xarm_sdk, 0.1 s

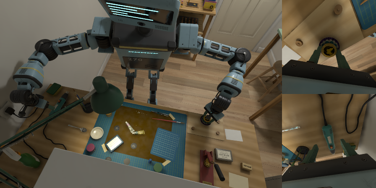R 428 -575 883, -27 5 -96, -19 -98 1, 74. L 391 458 807, -1 0 -100, -84 -55 1, 48. Base. Camera 880 13 1760, -56 -1 -83, -6 100 3
right.set_servo_cartesian([428.2, -575.2, 883.0, 179.7, 15.9, -11.2])
right.set_gripper_position(569)
left.set_servo_cartesian([391.5, 457.7, 807.1, 179.6, 0.0, -56.8])
left.set_gripper_position(369)
base.move(0.0, 0.0, 0.0)

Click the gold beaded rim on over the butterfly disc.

right.set_servo_cartesian([428.3, -575.3, 882.6, 179.7, 15.9, -11.2])
left.set_servo_cartesian([391.5, 457.7, 804.1, 179.6, 0.0, -56.8])
left.set_gripper_position(292)
